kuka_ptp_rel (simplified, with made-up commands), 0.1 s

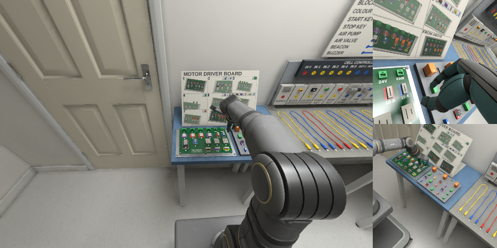R joints 2 3 -2 107 -33 48 71, 490 -90 87, 5 7 -100, 57 -82 -3, 12, tips 13 21 104, 13 55 105, 5 36 62. Torso joints 371. Base. Camera 23 154 550, 74 -5 -67, -6 -100 0

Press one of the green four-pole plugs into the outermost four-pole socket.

PTP_REL {A1 -0.16, A2 1.68, A3 -0.39, A4 -1.76, A5 -0.75, A6 2.45, A7 3.11}
GRIP(8.7)
